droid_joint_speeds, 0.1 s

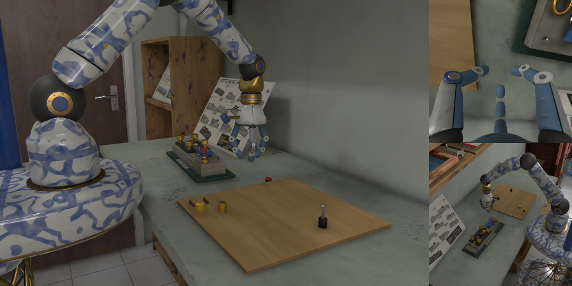R joints -1 37 5 94 -4 49 -59, 555 43 76, -1 0 -100, 39 92 0, 43, tips 0 -32 147, 24 14 146, -24 14 146. Torso joints 588. Base. Camera 39 -784 351, 42 87 -24, 90 -44 -1

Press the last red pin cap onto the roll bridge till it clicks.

[0.05, 0.19, -0.12, -0.21, 0.09, 0.03, 0.26, 0.71, 0.000, 0.053, -0.001, -0.005, -0.018, -0.002, 0.000, 0.000, 0.000, 0.000, 0.000, 0.000, 0.00]
